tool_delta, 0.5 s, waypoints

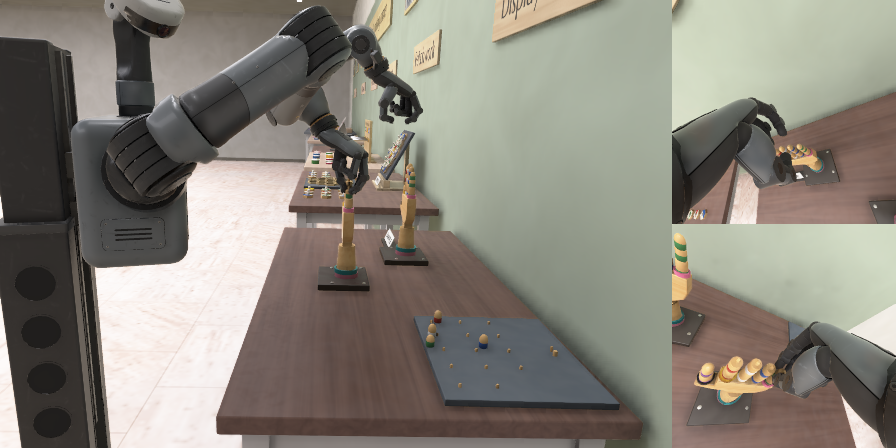R 36 175 1108, -1 100 2, 93 1 -37, 6, tips 18 34 123, 24 57 125, 6 57 124, -14 42 56. L 162 33 1273, 0 100 0, -95 0 -32, 14, tips 17 -25 107, 26 -68 110, 6 -44 75, -13 -40 67. Base. Camera 1156, 1 23 97, 100 -3 0

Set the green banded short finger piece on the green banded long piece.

R500500501501499501504t500497500i500503500m500503500r500500500 L501499500500500501501t500500500i500500500m500500500r500500500 B500500500
